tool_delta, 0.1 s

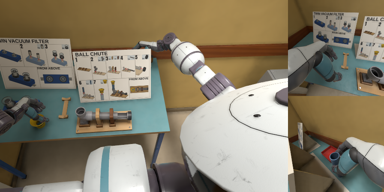R -9 885 913, -57 71 -40, -58 -1 82, 32, tips 21 32 153, 30 84 154, 6 85 154. L -444 850 487, 44 88 19, 54 -9 -84, 61, tips 22 -17 153, 30 -98 154, 5 -99 155. Base. Camera 1803, 4 81 58, 100 -5 0

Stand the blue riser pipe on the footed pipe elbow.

R505500495500500500486t501514496i500491498m500495498 L500500500500500500501t500500500i500500500m500500500 B500500500
